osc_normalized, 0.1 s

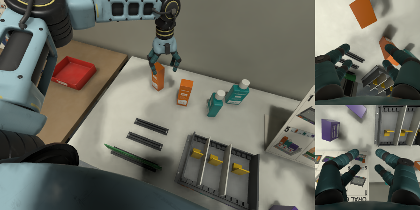R 342 -334 1155, 0 0 -100, 0 100 0, 30, tips 19 -23 131, 19 23 131, -19 23 131, -19 -23 131. L 555 171 1058, -6 -4 -100, 56 -83 -1, 65, tips 19 40 131, 19 -41 131, -19 -41 131, -19 41 131. Base. Head 22 57. Camera 119 25 1484, 50 20 -84, 37 -93 0

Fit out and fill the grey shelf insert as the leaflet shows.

[0.000, 0.000, 0.000, 0.000, 0.000, 0.000, 0.46, 0.000, 0.000, 0.000, 0.000, 0.000, 0.000, 0.000, 0.000, 0.000, 0.000, 0.000, 0.000, 0.071, 0.062, -0.025, 0.014, -0.019, 0.163, -0.17, 0.000, 0.000, 0.000, 0.000, 0.000, 0.000, 0.000, 0.000, 0.000, 0.000, 0.000, 0.000, 0.000, 0.000, 0.000, 0.000, 0.000]
